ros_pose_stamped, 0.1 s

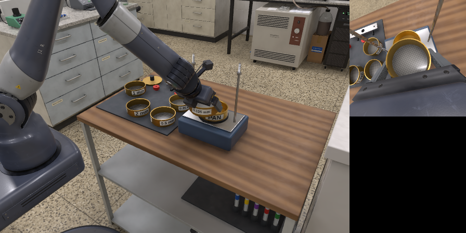R 528 -289 164, 66 2 -76, 2 -100 -1, 103. Base. Camera -146 -687 628, 66 52 -55, 59 -80 -4
pose: {position: {x: 0.5275, y: -0.2890, z: 0.1641}, orientation: {x: -0.937, y: -0.009, z: -0.350, w: 0.008}}
gripper: {position: 0.1029}
base: {forward: 0.0000, left: 0.0000, turn_left: 0.000}

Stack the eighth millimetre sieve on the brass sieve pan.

pose: {position: {x: 0.5317, y: -0.2900, z: 0.1645}, orientation: {x: -0.936, y: -0.009, z: -0.350, w: 0.008}}
gripper: {position: 0.0930}
base: {forward: 0.0000, left: 0.0001, turn_left: 0.000}
